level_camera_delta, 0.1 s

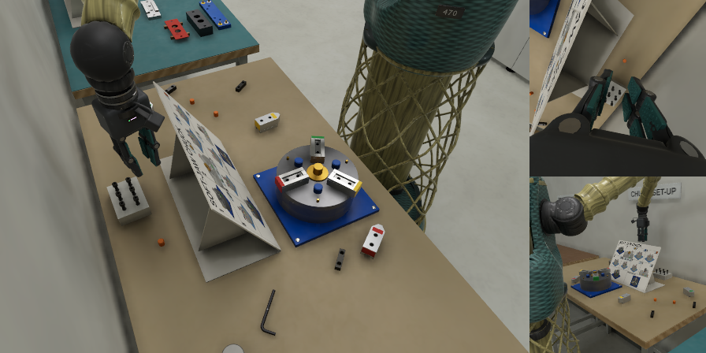R -238 552 517, 1 100 0, -73 1 -69, 29. Base. Camera 832, 1 76 65, 100 -1 0

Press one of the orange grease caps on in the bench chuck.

R481565498500506501500 B500500500
